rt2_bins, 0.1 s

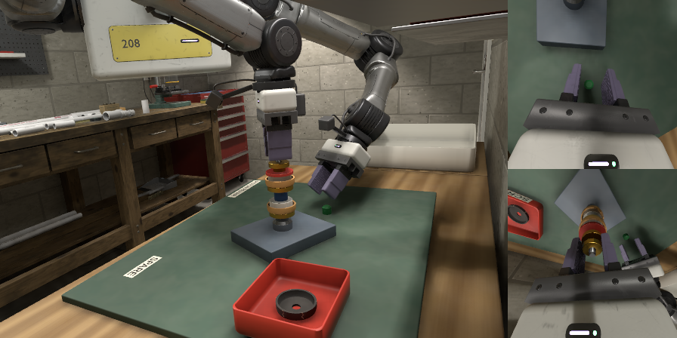R 359 129 178, 0 0 -100, -97 25 0, 29. L 292 256 71, 11 -70 -71, -99 -15 0, 35. Base. Camera 920 -123 306, -91 33 -25, 36 93 -8

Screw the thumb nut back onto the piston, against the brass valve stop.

0 128 128 128 128 128 91 195 128 128 128 128 128 128 159 128 128 128
